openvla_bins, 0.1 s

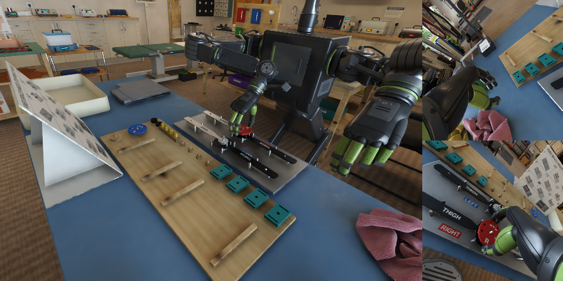R 119 -45 791, -5 84 54, -76 31 -56, 66, tips 15 6 125, 23 87 126, 6 88 125, -10 43 56, -22 42 51. L 269 47 423, -4 84 54, 75 -34 57, 24, tips 15 -27 125, 24 -67 125, 6 -67 125, -10 -40 66, -21 -39 60. Base. Camera 440, 4 -84 -55

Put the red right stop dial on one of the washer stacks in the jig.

128 128 128 128 128 128 183 128 125 128 128 130 128 128 130 128 128 128 128 128 128 128 128 128 128 128 128 128 64 128 128 128 128 128 128 128 128 128 128 128 128 128 128 128 128 128 128
